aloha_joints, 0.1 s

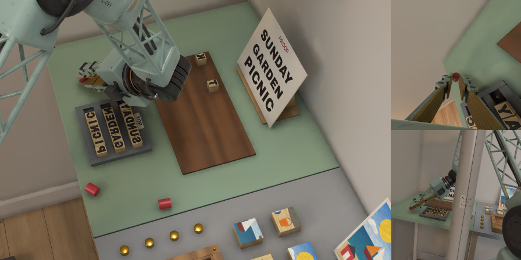R joints -29 43 115 73 54 -76, 507 560 50, -38 68 -63, 49 -43 -76, 20. Torso joints 16. Camera 397 -495 1274, 20 55 -81, 94 -33 1
[-0.500, 0.758, 2.015, 1.277, 0.950, -1.333, 0.12, 0.016]

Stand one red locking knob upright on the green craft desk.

[-0.506, 0.775, 1.952, 1.169, 0.988, -1.642, 0.06, 0.016]
